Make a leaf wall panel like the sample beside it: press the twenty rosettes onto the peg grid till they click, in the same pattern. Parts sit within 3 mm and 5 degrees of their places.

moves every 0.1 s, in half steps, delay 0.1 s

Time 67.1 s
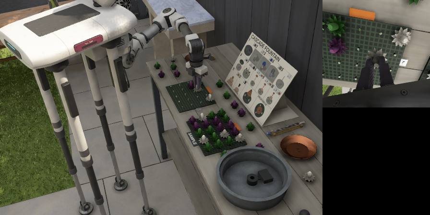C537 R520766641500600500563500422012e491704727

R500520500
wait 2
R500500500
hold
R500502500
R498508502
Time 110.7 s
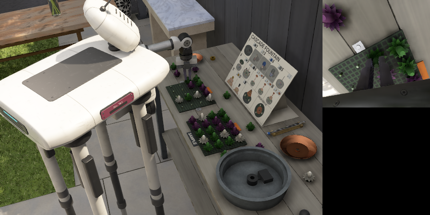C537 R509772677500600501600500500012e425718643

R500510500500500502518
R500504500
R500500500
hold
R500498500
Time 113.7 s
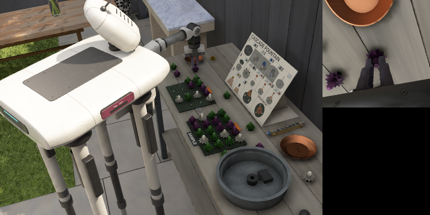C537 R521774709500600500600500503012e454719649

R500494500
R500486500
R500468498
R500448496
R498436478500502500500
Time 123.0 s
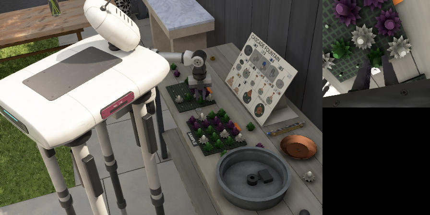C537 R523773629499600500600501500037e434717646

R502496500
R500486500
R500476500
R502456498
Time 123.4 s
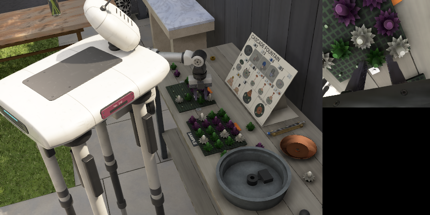C537 R523772629499600500600501500038e434715646

R504436494
R516422477
R530422456500498500500
R546448434
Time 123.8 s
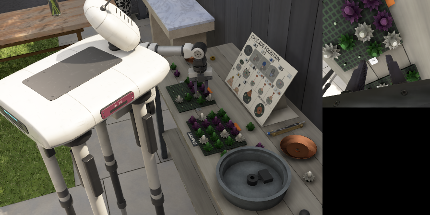C537 R525758626500600500600500500038e438707646

R557478416500498500500
R564496407
R566500405
R564500407500498500500
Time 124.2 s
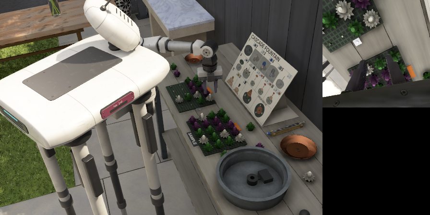C537 R537753608500600501600500502038e458701646

R564500407
R564502407
R564502407498498500500
R564500407
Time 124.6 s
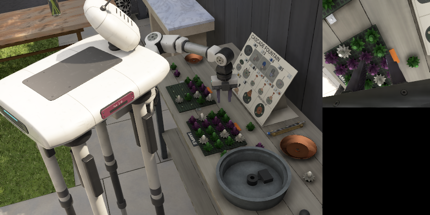C537 R551753588499600501600501503038e481697642

R564500407
R564500407
R564502407500498498500
R566500407
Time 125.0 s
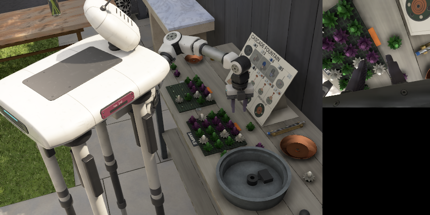C537 R565753568499600500600501504038e503695631

R566500407
R564502407500500500500
R564502407500498500500
R564500407
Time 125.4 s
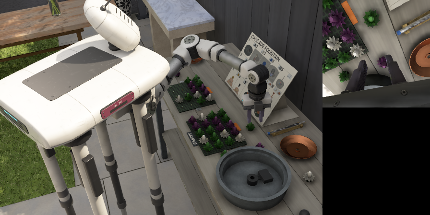C537 R578753548499600501600501505038e522695615

R564500407
R566502409
R566502409500498498500
R566502409
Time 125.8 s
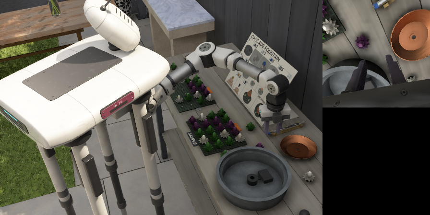C537 R592753529499600501600501506038e535697595

R566500407
R566502407
R566504407
R566510411500498498500
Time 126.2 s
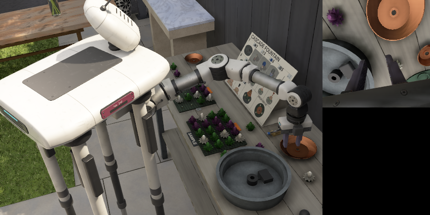C537 R605753509499600501600501506038e544701570

R561522417
R541552443
R520580476500498498500
R508582497
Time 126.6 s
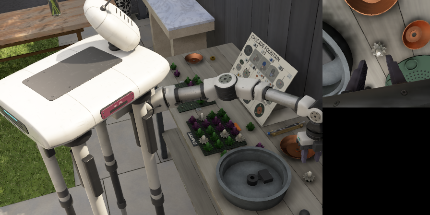C537 R615761494499600501600500508038e546709551

R504568500
R502544500
R500528502
hold
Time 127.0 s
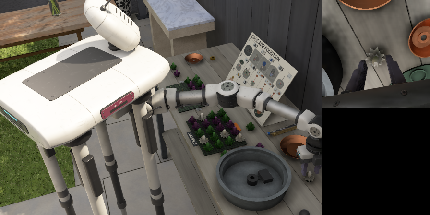C537 R616773493500600501600500508038e546714551

R500504502
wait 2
R500498498
R500494496500500500462
hold
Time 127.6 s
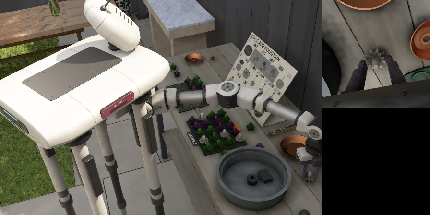C537 R616774493500600501600500508038e546714551

hold
hold
hold
hold
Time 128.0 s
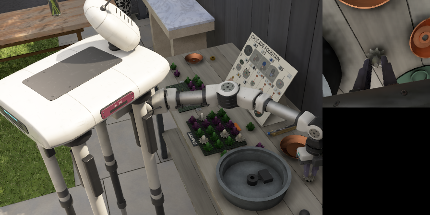C537 R616774493500600501600500508013e546714551

hold
R498490500
R498478500
R500454502
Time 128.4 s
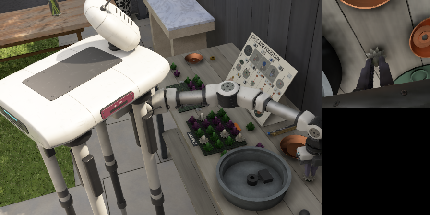C537 R616771493500600501600500508012e546713551

R498436506
R488420523
R474418544500502502500
R460440569
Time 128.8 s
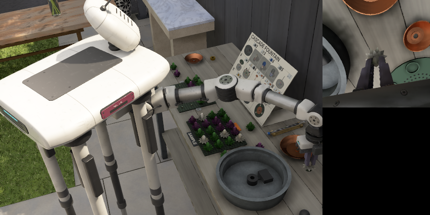C537 R613756498500600501600500508012e545705558

R449470586
R442492598
R440498597
R440500597500502502500
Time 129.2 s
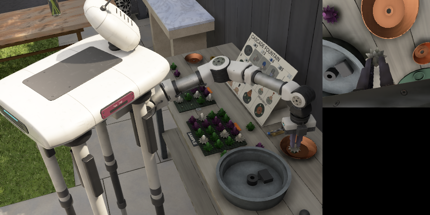C537 R602752517500600501600500508012e540699583

R440500597
R440500597
R440500597
R440500597500502500500
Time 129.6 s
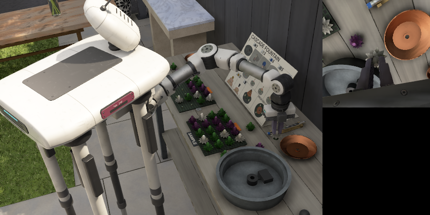C537 R589752538500600501600500507012e529696605

R440500597
R440500597
R440500595500502502500
R440500595
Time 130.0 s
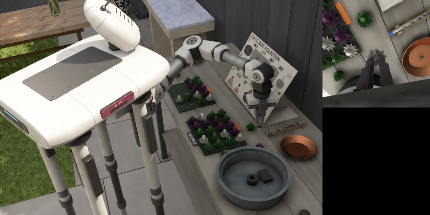C537 R577752558500600501600499505012e513695623

R440500595
R440500595
R440500595
R438500595500502502500
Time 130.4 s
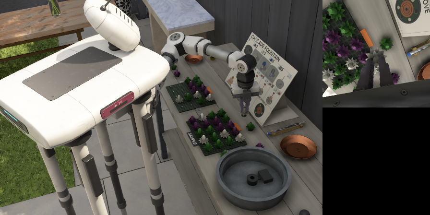C537 R562752581500600501600500505012e494696636

R438500595
R438500595500502500500
R438500593
R438498593
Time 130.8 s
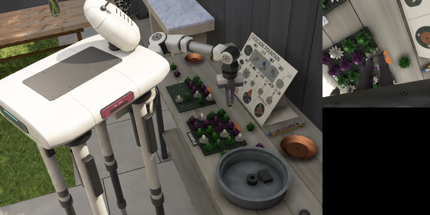C537 R551752598500600500600500503012e472699644

R438500593
R438500595
R436500593500502500500
R434500593
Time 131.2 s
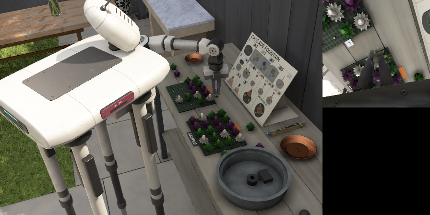C537 R537752618500600500600500503012e451703646

R436500593
R436498593
R434498591502502500500
R434500591
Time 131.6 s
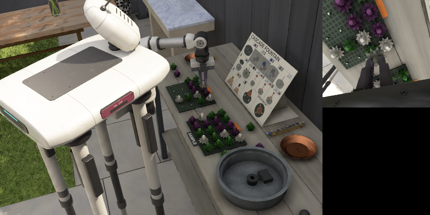C537 R523752638500600500600500502012e433707644

R434500591
R434500591
R432500591
R430500591502502502500e453500480
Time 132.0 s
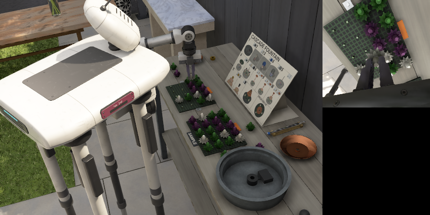C537 R509752657500600500600500501012e421710641

R433506587e460476477
R446528572e465488481
R462552551e475516490
R480564526500502500500e488532499
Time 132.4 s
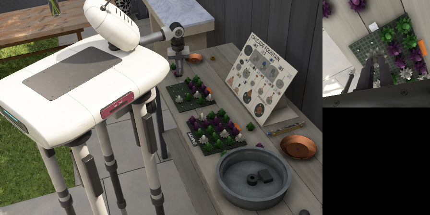C537 R498757672500600500600500500012e414709637

R493560509
R500542500
R502528498
hold
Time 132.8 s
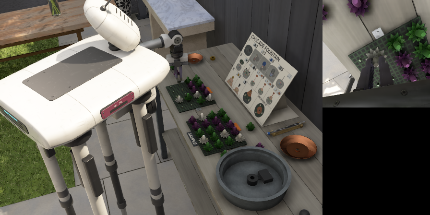C537 R497767674499600500600501500012e413714637

R500504500
hold
hold
R502508500
R502516500
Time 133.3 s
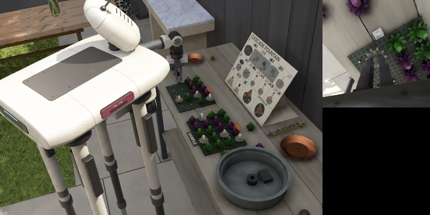C537 R497768674499600500600501500012e413715637

R502522500
R502524500
R500526500
R500524500
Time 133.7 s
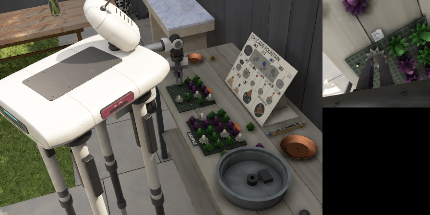C537 R497772674499600500600501500012e413717638

R500520500
hold
hold
R500510502498500500518
R500504502
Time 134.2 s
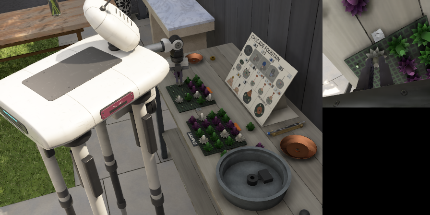C537 R497772674500600500600500500012e413717638

R500502502
R500498500
hold
R500494500
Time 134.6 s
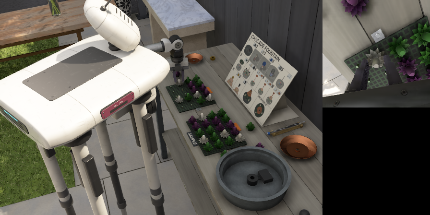C537 R497772674500600500600500500030e413717638

R500490500
R500480502
R499470518500504500500
R497466538500508500500
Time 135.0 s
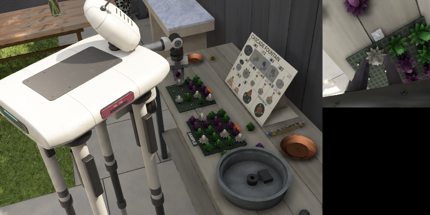C537 R497768675500600500600500499030e414715638

R494476568500512500500
R491490590502514500500
R490504596502514500500
R491516588500514500500
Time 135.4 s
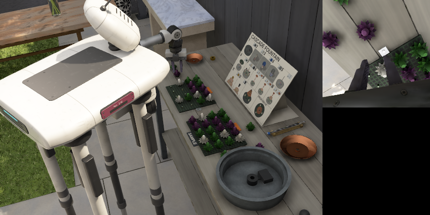C537 R495765692500600500599500489030e420714641

R493532562500512500500
R497542534502510500500
R499538514
R500524504
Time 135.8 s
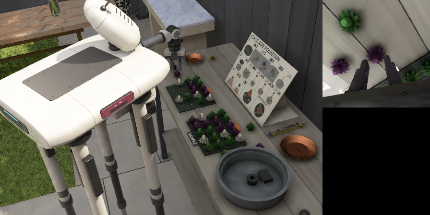C537 R494772700500600500598500482030e424718643

R500512500
hold
hold
R500500500500500500470
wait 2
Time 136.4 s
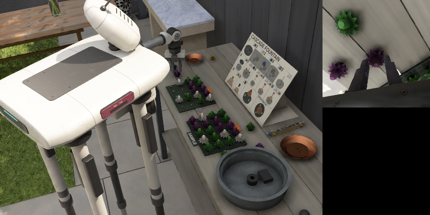C537 R494774700500600500598500482030e424718643

hold
hold
hold
hold
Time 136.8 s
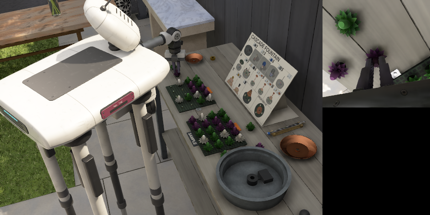C537 R494774700500600500598500482012e424718643

R500492500
R500480500
R500460498500496500500
R501446492500494500500
R504436470500492500500
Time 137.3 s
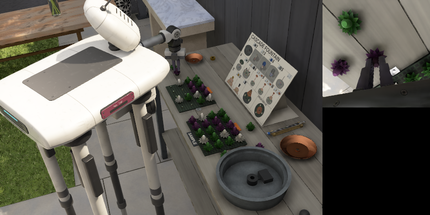C537 R494768700500600500599500484012e424715642

R509438445500492500500
R513460419500492500500
R514484403498490500500
R517498397498490500500
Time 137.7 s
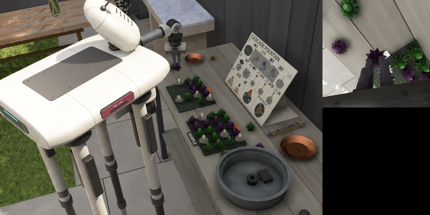C537 R496758687500600501599500490012e418709639

R517502397498492500500
R514512405498492500500
R513524419498490500500
R508538449498492500500
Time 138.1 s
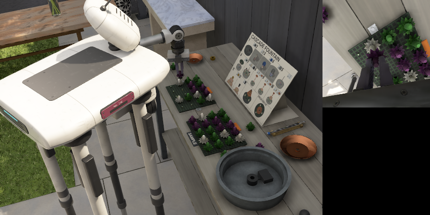C537 R499759667500600501600500497012e413709637

R506544474498496500500
R503538492
R500524498
R500510500
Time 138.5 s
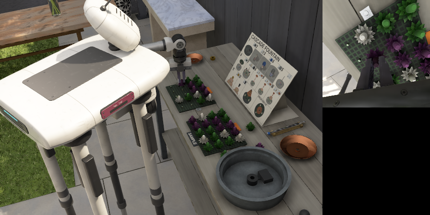C537 R500767662500600500600500500012e413712637

R500504500
hold
hold
R500504502
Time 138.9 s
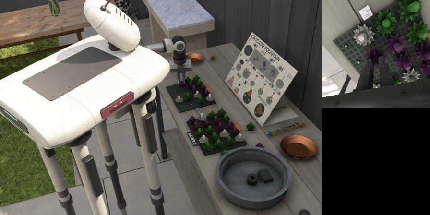C537 R500768661500600500600500499012e413713637

R500510504
R500518502
R500522500
R500526500
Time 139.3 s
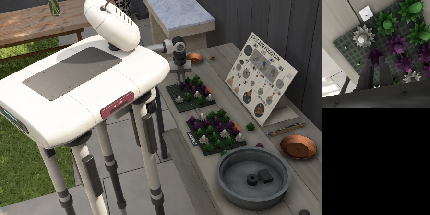C537 R500771662500600500600500499012e413714637

R500526500
R500518500
hold
R500518502
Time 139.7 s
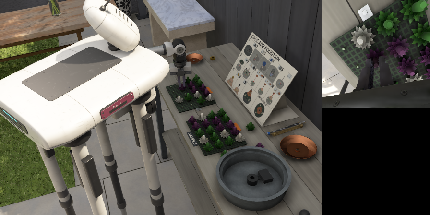C537 R500773662500600501600500499012e413715637

hold
R500516502500498500518
R500510502
R500502502
R500500502
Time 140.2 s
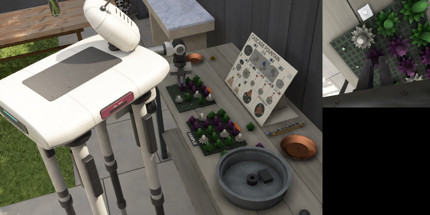C537 R500773662500600501600500500020e413715637

hold
R500496500
R500494500
R500488500
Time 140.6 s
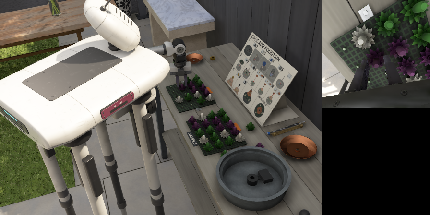C537 R500772662500600501600500500030e413715637

R500482502
R497472516500504500500
R493466536500506500500
R489474565500508500500
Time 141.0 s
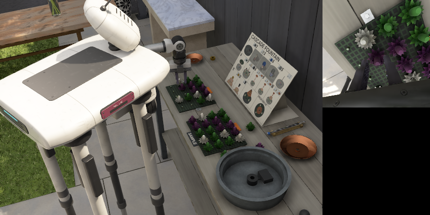C537 R500767665500600501600500498030e413712637

R485488589500508500500
R482498601500510500500
R481500605500510500500
R481500607500510500500
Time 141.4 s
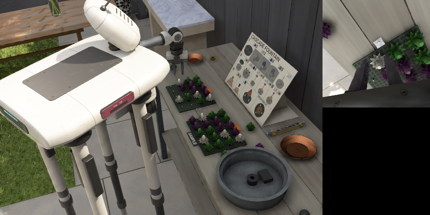C537 R496765685500600500600500491030e418713639

R481502607502510500500
R481502607502510500500
R481502605502510500500
R482508599502510500500
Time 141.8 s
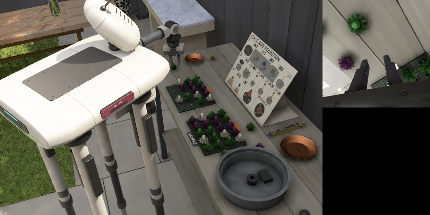C537 R492765708500600499599500484030e428714644

R485518587502510502500
R489532559502508502500
R495540532504506500500
R497536512
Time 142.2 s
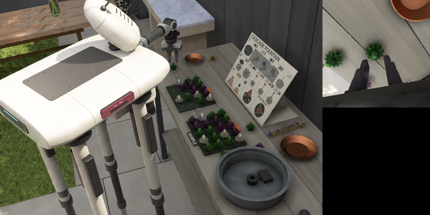C537 R490771720500600500598500478030e437717647

R500522504
R500512500500500500500
hold
hold
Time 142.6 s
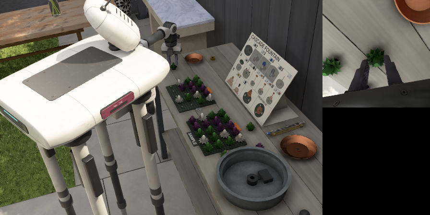C537 R490774721500600500597500478030e437719647

hold
R500500500500500500470
hold
hold
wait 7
